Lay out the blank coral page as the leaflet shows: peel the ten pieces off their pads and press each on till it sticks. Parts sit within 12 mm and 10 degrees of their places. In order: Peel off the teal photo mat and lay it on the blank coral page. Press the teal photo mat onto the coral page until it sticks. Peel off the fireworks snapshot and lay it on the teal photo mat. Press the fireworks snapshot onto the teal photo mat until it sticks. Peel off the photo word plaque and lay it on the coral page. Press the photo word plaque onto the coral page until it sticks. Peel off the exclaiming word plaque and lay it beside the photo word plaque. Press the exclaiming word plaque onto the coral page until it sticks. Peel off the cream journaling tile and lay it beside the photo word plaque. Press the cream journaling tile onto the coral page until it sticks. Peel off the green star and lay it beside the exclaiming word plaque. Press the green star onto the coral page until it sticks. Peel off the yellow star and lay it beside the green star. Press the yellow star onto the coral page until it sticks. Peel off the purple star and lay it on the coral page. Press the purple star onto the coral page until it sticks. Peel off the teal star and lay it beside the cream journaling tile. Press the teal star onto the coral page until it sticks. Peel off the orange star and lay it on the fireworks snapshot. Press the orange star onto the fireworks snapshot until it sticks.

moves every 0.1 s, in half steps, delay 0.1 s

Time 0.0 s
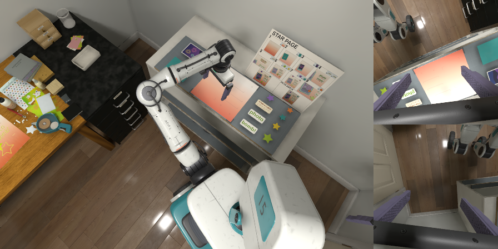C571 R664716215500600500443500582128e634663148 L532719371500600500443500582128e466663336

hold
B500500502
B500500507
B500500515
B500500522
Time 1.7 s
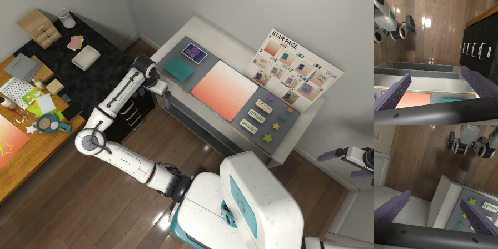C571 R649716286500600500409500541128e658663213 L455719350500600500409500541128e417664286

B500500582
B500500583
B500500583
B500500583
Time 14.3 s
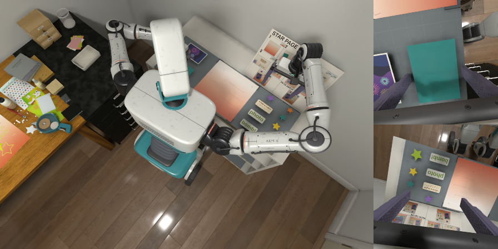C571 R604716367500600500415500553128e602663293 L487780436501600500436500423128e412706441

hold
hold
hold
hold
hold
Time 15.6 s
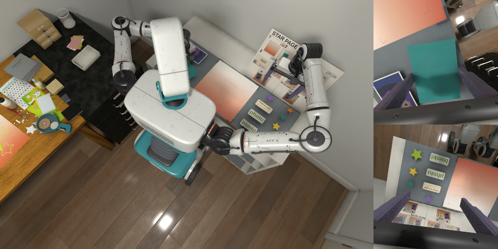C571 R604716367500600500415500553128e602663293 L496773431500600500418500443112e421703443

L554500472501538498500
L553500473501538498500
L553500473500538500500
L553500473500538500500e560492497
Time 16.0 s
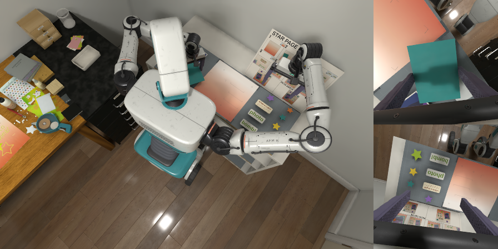C571 R604716367500600500415500553128e602663293 L510773424500600500404500473111e437703444

L554500472501538498500
L554498472501536498500
L552500471498536499500
L551500473498538499500
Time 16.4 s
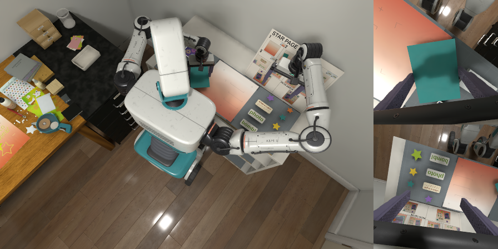C571 R604716367500600500415500553128e602663293 L520773419500600501400500497111e447702443

L553500473500538500500
L553500473501538498500
L551504473501538498500
L551512473501536498500
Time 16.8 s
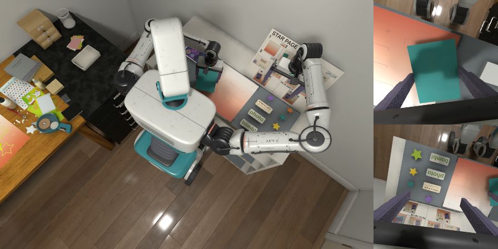C571 R604716367500600500415500553128e602663293 L533773412500600500405500530111e462703438

L541524478500534500500
L525540487500528500500
L512542496501518498500e508514494
L503532499
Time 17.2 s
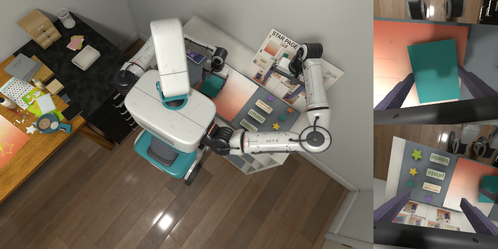C571 R604716367500600500415500553128e602663293 L539780409500600500413500549111e469707435

L500516500
hold
L500500500500500500500
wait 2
L500500500500500500510
L500500500500500500508
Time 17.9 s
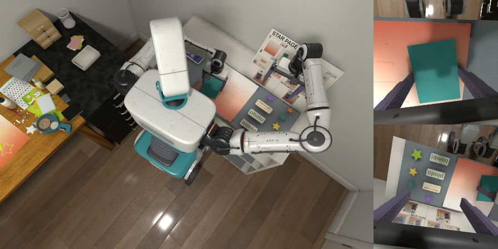C571 R604716367500600500415500553128e603663293 L539782409500600500413500549111e469708435

hold
hold
L500494500
L500486500
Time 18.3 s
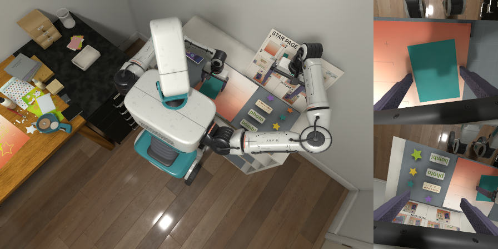C571 R604716367500600500415500553128e603663293 L539782409500600500413500550119e469707435

L500486500500500500462
L500498500
L500506500
hold
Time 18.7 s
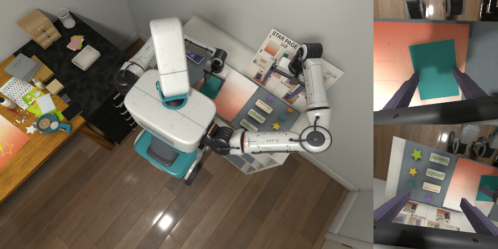C571 R604716367500600500415500553128e603663293 L539781409500600500413500549081e469707435

hold
L500500500500500500487
hold
hold
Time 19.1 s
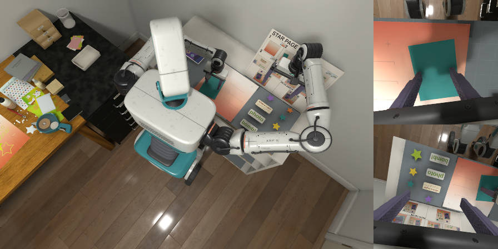C571 R604716367500600500415500553128e603663293 L539781409500600500413500550068e469707435

L500508500
L500516500
L500512500
L500508500
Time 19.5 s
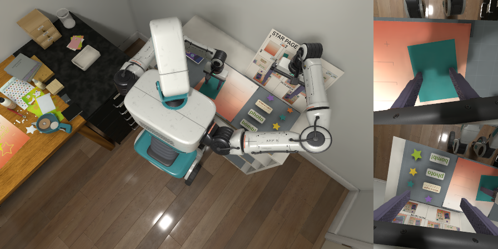C571 R604716367500600500415500553128e603663293 L539782409500600500413500550068e469708435

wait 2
L500492500
L499476502500498500500
L498456506500486500500
L493450515500472500540
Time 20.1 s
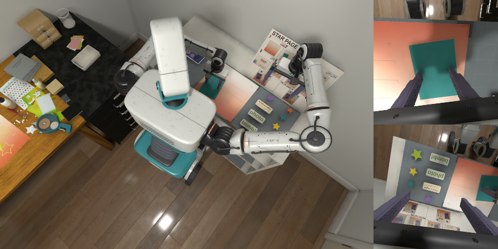C571 R604716367500600500415500553128e603663293 L539777409500600500411500546068e468705435

L486460529500466500540
L480476542500466500540
L477488551500464500540
L474496552500464500526e463492515
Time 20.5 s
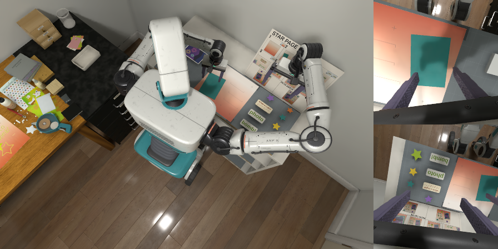C571 R604716367500600500415500553128e603663293 L536771416500600500403500524098e464703437

L474500552500464500500e468492513
L476500553500466500500
L476500553500466500500
L474500552500464500500
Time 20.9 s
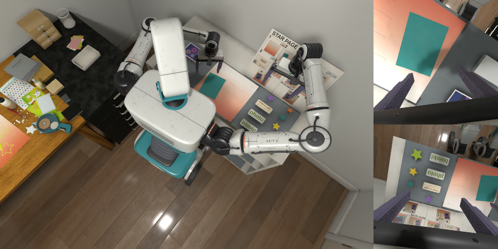C571 R604716367500600500415500553128e602663293 L530771428500600500400500497113e457702440

L474500552500464500500
L473500554500466500500
L474500552500466500500
L476500553500464500500
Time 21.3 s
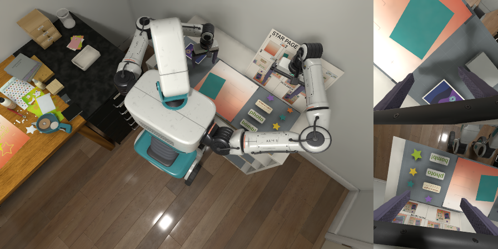C571 R604716367500600500415500553128e602663293 L524771441501600500405500468113e448702442

L476500553500464500500
L474500552502466501500
L474500552502466501500e478492503
L474500552500466500500
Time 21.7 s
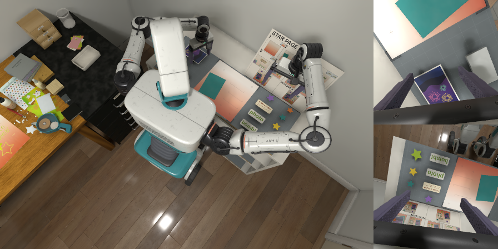C571 R604716367500600500415500553128e602663293 L518771452500600500417500444113e443702443

L473502554500464500500
L477506551500466500500
L482514540500474500500
L487520527500484500500
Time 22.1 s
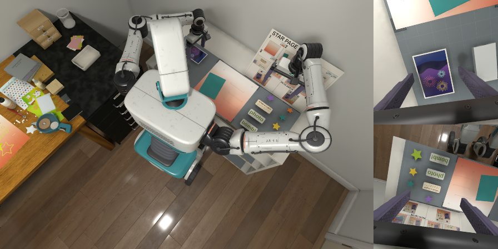C571 R604716367500600500415500553128e602663293 L513772462500600500432500427113e441702443

L493514515502492501500
hold
L501500498
hold
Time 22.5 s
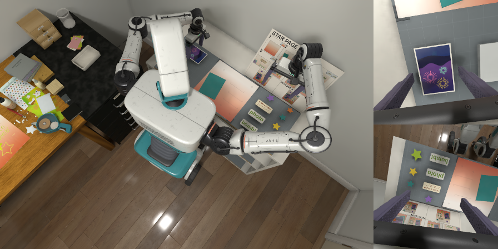C571 R604716367500600500415500553128e602663293 L512774465500600500436500423113e440704444

L500502500
L500514500
L500524500
L500526500
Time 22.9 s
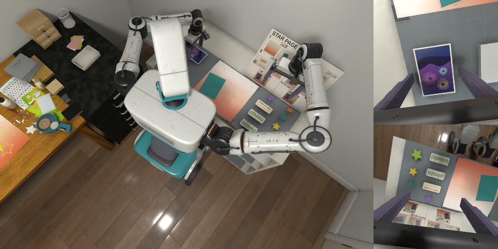C571 R604716367500600500415500553128e602663293 L512777465500600500436500423113e440705443

L500520500
L500510500
hold
hold
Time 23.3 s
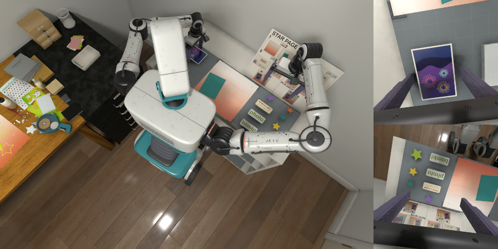C571 R604716367500600500415500553128e602663293 L512780465500600501436500423113e440706443

L500500500500500500478
hold
hold
hold
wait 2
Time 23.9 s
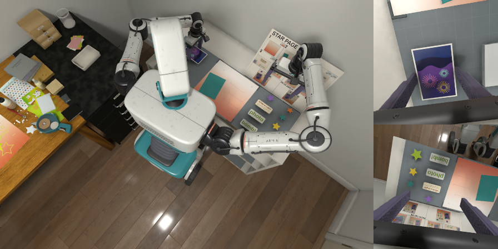C571 R604716367500600500415500553128e602663293 L512780465500600501436501423095e440706443

L500494500
L500484500498502499495
L506472489500512500500
L513464473500524500500
L520470458500534500500e513482500
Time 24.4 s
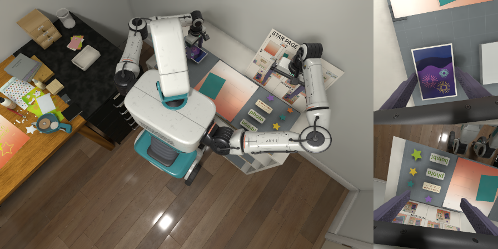C571 R604716367500600500415500553128e602663293 L513775463500600500431501427095e440704443

L523486449499538502500e513488498
L527498444500538500500e520496498
L528502442500538500500e518500497
L528500442498538499500e522500497
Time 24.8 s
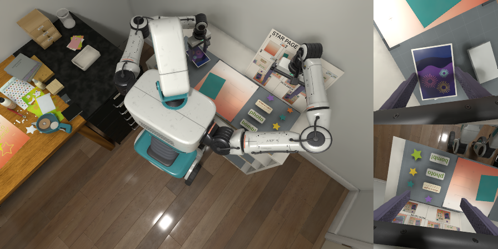C571 R604716367500600500415500553128e603663293 L517773454500600501416500446095e443703443

L527500444497538501500e525500496
L527500444500538500500
L527500444500538500500
L528500442498538499500
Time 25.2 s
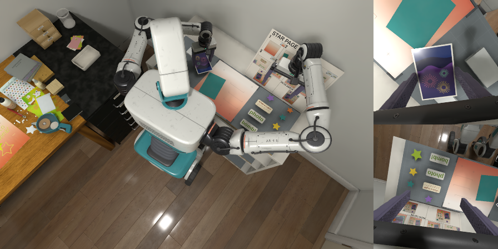C571 R604716367500600500415500553128e602663293 L524773440500600501403500476095e450703442

L528500442498536499500
L528500442500536500500
L527500444500538500500
L527500444500538500500
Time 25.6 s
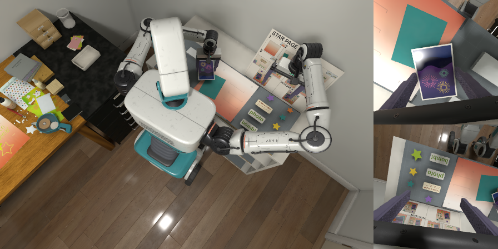C571 R604716367500600500415500553128e602663293 L530773427500600500400500505095e457703440

L528500442500538500500
L527502444500538500500e541496484
L527508446500538500500e535500484
L522522454498534499500e528510486
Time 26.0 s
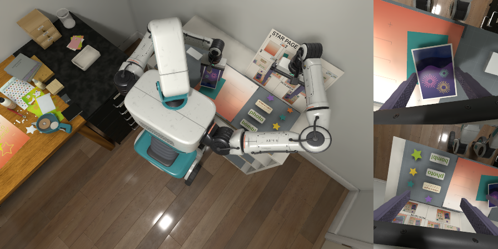C571 R604716367500600500415500553128e602663294 L536773416500600500405500530095e464703437

L514540471499526497500e520516490
L506544487501518498500e506522496
L504530495
L501516498
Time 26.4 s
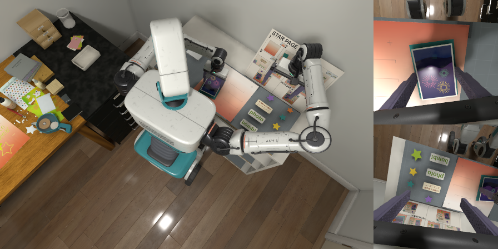C571 R604716367500600500415500553128e602663293 L539780409500600500413500549095e468706435

hold
hold
hold
L499500502500500500510
L500500500500500500508
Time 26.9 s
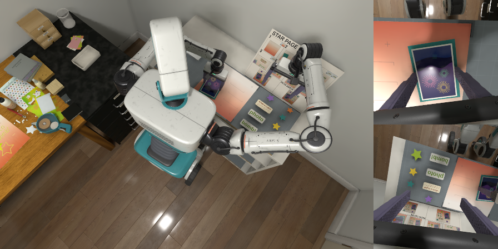C571 R604716367500600500415500553128e603663293 L539782409501600500413500550095e469708435

L500500500
hold
L500498500
L500490500
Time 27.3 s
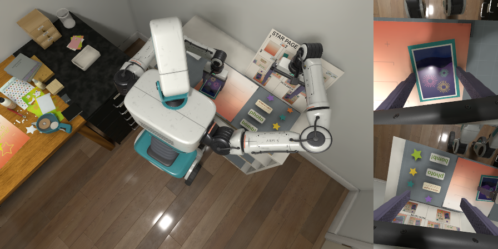C571 R604716367500600500415500553128e603663293 L539782409501600500413500550103e469708435

L500484500500500500462
L500492500
L500502500
L500506500499500502487
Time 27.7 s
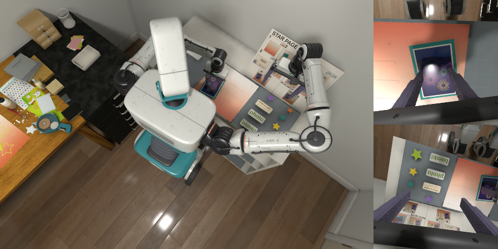C571 R604716367500600500415500553128e603663293 L539780409501600500413500550065e468707435

hold
hold
L499508502
L499516502
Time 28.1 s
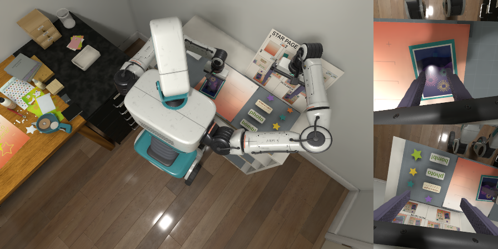C571 R604716367500600500415500553128e603663293 L539781409500600500413500550052e469707435

L500514500
hold
hold
R499524497500502500500 L500492500
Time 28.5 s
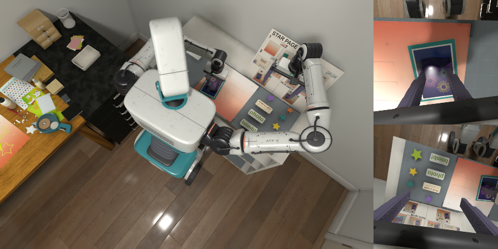C571 R604716367500600500415500553128e603663293 L539782409500600500413500550052e469708435

R497548491500504500489 L498474499500500500540
R495576484500506500500e520550479 L494444506500500500540
R492594480500506500500e523562476 L483424513500500500540
R492604480500508500500e522566478 L462428532500500500540
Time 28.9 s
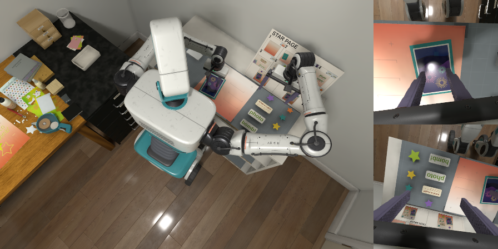C571 R603732364500600500418500557117e606672290 L537771410500600500413500550052e467703436

R492606480500508500500e518562479 L442444548500500500540
R491608478500508500500e513560475 L428458558500500500540
R491606478500508500500e509552480 L423466561499500502536e415478522
R491606482500508500500e507548485 L424468563
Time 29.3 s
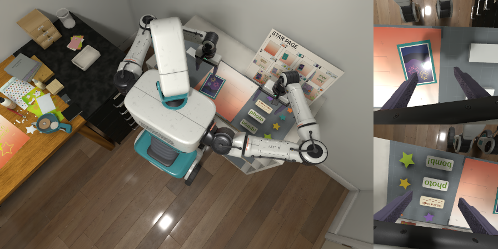C571 R601752360500600500421500561117e609682286 L525762420501600500413500550093e455699441

R494602485500508500500e506540489 L424470563
R497580491e504532493 L424472563
R499554497502502501500e503518499 L428472558
R500528500e501508504 L442478546
